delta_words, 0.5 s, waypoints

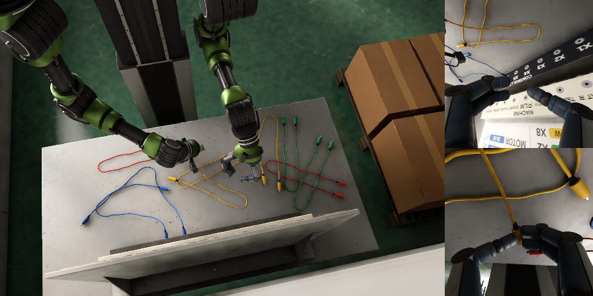R -132 1270 485, -10 97 20, -90 -1 -43, 5, tips 0 -11 128, 12 10 131, -12 11 130. L 48 1092 339, -29 85 -44, 83 0 -56, 24, tips 0 21 129, 12 -20 131, -12 -20 131. Base. Camera 2153, 0 93 38, 100 0 0

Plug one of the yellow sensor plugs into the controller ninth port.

R right 28 down 26 away 21 tipaway 0 close 5t500508496i500489492m500494496 L right 0 open 1t500500500i500500500m500500500
